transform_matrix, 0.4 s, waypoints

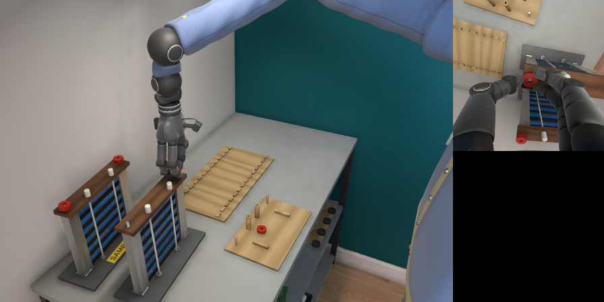R 808 -134 274, -1 0 -100, -18 98 0, 17, tips 0 -20 176, 15 18 177, -15 20 177. Base. Camera 218 637 907, 41 -75 -52, -88 -47 -2
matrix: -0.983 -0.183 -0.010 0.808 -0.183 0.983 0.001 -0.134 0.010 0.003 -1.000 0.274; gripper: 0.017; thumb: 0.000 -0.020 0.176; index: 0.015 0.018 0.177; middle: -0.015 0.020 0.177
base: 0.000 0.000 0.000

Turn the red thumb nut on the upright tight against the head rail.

matrix: -0.985 -0.170 -0.010 0.808 -0.170 0.986 0.000 -0.134 0.010 0.001 -1.000 0.272; gripper: 0.027; thumb: 0.000 -0.026 0.176; index: 0.015 0.023 0.178; middle: -0.015 0.026 0.178
